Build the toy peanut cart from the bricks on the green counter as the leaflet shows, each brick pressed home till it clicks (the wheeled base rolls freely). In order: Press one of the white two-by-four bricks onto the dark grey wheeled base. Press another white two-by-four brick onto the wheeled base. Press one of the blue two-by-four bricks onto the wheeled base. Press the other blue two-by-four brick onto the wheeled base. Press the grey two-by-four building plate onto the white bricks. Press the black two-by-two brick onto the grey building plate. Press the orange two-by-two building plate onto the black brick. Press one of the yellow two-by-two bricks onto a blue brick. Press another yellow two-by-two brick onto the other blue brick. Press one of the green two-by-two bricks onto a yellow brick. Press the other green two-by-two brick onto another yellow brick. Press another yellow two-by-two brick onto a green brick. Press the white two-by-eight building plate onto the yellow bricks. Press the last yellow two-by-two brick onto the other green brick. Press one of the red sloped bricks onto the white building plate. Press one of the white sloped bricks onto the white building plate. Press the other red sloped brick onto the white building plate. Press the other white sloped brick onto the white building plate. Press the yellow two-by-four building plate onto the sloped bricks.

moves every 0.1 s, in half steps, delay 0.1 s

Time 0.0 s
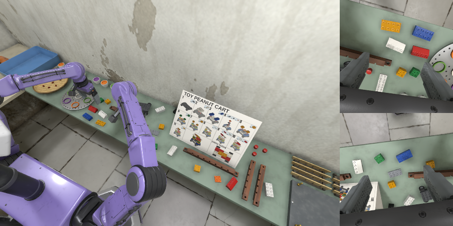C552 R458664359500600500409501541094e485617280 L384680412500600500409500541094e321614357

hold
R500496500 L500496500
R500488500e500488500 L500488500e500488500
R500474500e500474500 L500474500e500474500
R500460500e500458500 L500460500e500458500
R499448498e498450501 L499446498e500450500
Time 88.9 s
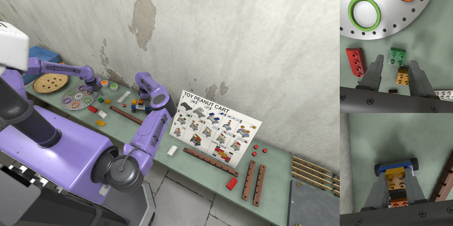C552 R463708429502600500485500401031e495628357 L373713449500600500566500575046e321612402

R504506499 L502540506
R502502499 L503526503
L503512501
L500502500
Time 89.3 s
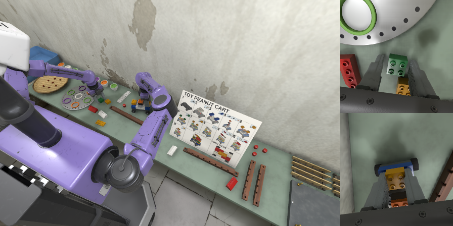C552 R463709429501600500485500401031e496628356 L373721449500600500566500575046e323615404

hold
hold
R502502499
R502502499500500500511 L500500500500500500460
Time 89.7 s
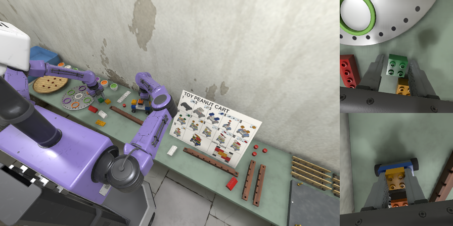C552 R463708429501600500485500401031e495628356 L373721449500600500566500575046e323615404

L500500500500500500460
R502502499 L500500500500500500465
hold
R500496500 L500498500
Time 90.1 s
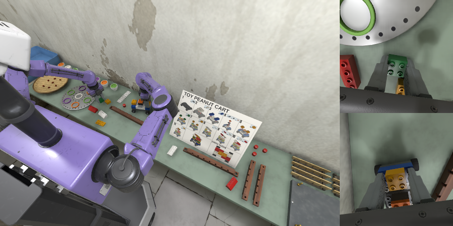C552 R463709429501600500485500401042e496628356 L373721449500600500566500575031e323615404

R500480500 L500484500
R499462498 L500466500
R501444485500508500500 L502438499500498500500
R503436463498520501500e536452480 L505416496500494500500e479470479
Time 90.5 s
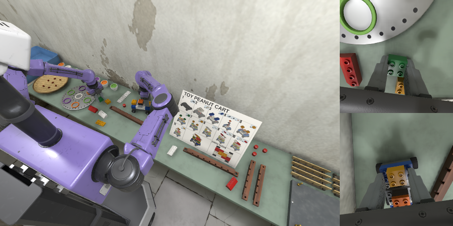C552 R463705429501600500485500401042e496626356 L373718449500600500566500575031e322614403

R507450429498544501500e557440463 L525408494500484500500e493462483
R509472396498564501504e570436448 L549412491498470501500e515458495
R512496374501584502500e572436441 L582426488498454501500
R512508368499594503500e562436438 L605436486498442501500
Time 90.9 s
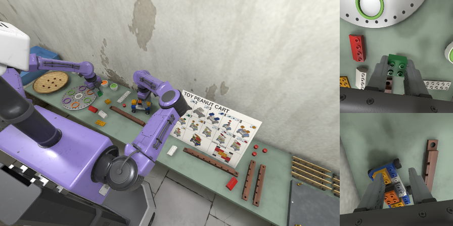C552 R464697416502600500458501409046e505616350 L378702448500600500557500583031e321608401

R512516368499600503500e550440440 L618450483500434500500
R511518369499600503500e538442442 L622458482500432500500
R511520369499594503500e532448443 L620464483500436500500
R510520373499584503500e529454445 L614468482499444498500
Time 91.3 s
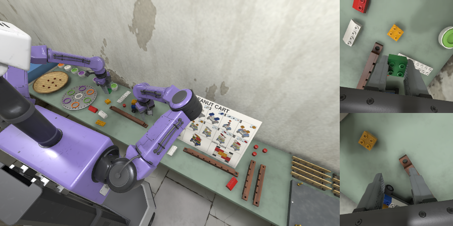C552 R466699393500600501414501449046e514605339 L399693445499600500520500598031e336599403

R509518396498562501500e520466458 L592476485501460497500
R505514425498540501500 L564486490501476497500
R501508458 L532492496
L513498500500496500500
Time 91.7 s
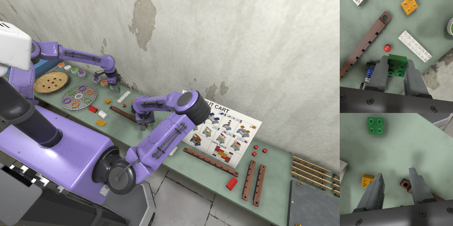C552 R468702376500600501402500482046e518598331 L414689442500600501497499600031e350594404

hold
hold
hold
B500500499
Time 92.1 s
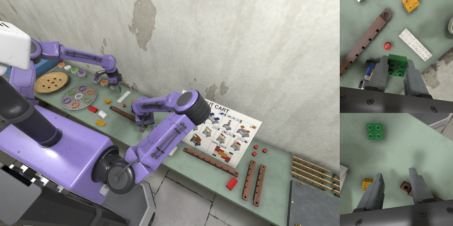C552 R468703375500600500401500483046e519598330 L415689443500600501496499600031e352594404

B498500489
B494500472
R501498497500502500500 L501498497 B490500454
R504498494 L504496494 B489501446
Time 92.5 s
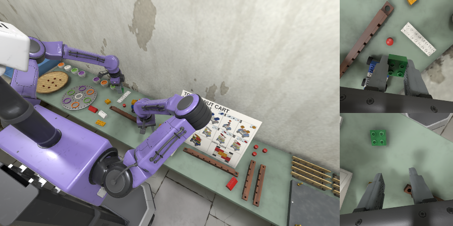C552 R470703371500600500401500488046e519598325 L421689441500600500501500600031e355594405

B490501448
B492500461
B496500481
R496500506
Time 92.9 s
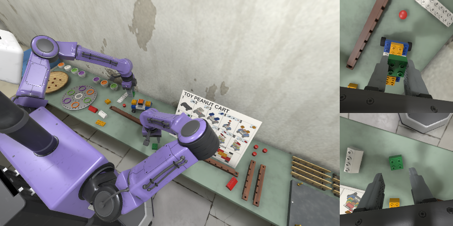C552 R479702356500600500400500503046e520598304 L440689432500600501515499599031e370594407

L496504506
hold
L499500498
hold
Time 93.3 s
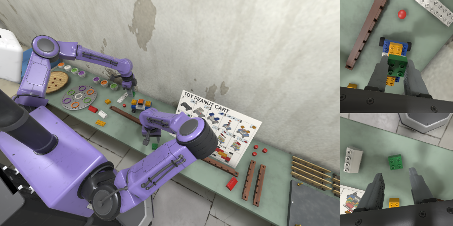C552 R478702357500600500400500503046e520598304 L439689434500600500515500599031e370594407

hold
R498500501
hold
hold
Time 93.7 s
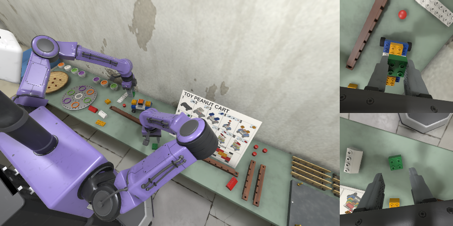C552 R478702357500600500400500503046e520598304 L439689433500600501515499599031e370594407

hold
L501516497
L501534497
L501546497
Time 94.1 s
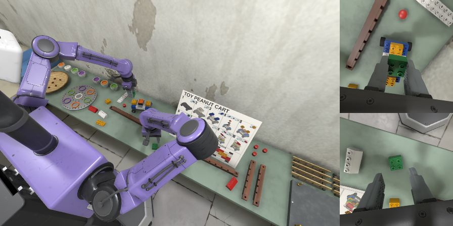C552 R478702357500600500400500503046e520597304 L439690433500600501515499599031e370594407

L502544499
L500530500
L499516498
hold
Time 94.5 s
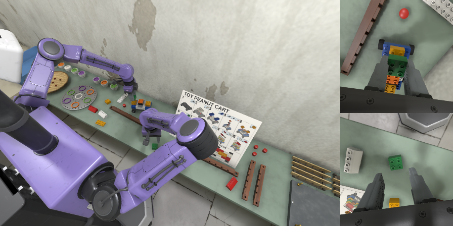C552 R478702357500600500400500503046e520597304 L439697433500600501515499599031e373597408

hold
hold
L498516501499500498500
R500504500 L497530503
